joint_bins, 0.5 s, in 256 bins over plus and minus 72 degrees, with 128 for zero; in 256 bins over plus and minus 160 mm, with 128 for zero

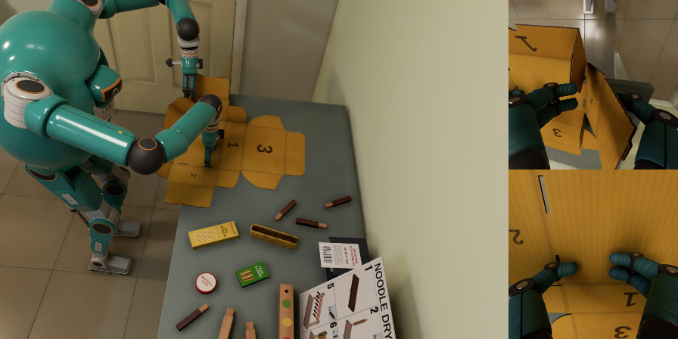R joints 86 40 -78 90 83 -80 -21, 477 -71 852, 0 1 -100, 1 100 1, 41, tips 0 -29 129, 12 28 130, -12 28 131. L joints 69 63 -53 123 84 -84 -19, 392 146 935, 7 -20 -98, 3 98 -20, 41, tips 0 30 129, 12 -28 130, -12 -28 131. Torso joints 474. Base. Camera 556 -1010 1956, 5 63 -77, 99 3 10

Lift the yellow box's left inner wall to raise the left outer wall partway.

128 128 128 128 128 128 128 95 128 128 128 128 128 128 128 128 128 146 97 113 116 119 110 151 79 128 128 128 128 128 128 128 128 128 128 128 128 128
